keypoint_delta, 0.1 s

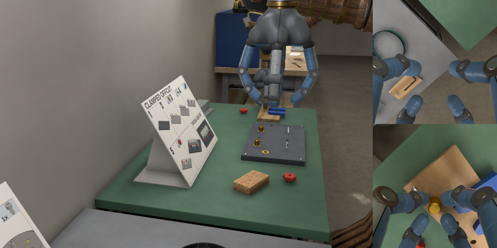R 389 531 1846, 1 100 -1, -18 -1 -98, 31, tips 0 -25 179, 26 0 179, 0 26 179, -26 0 179. L 191 213 803, 0 100 0, 28 0 96, 60, tips 0 40 179, 40 0 179, 0 -40 179, -39 0 179. Base. Camera 1397, 0 33 94, 100 1 0

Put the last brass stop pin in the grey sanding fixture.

R500508500497500490501500510t500506500i495500500m500494500r505500500 L500500500499500495501500504t500500500i500500500m500500500r499500500 B500500500
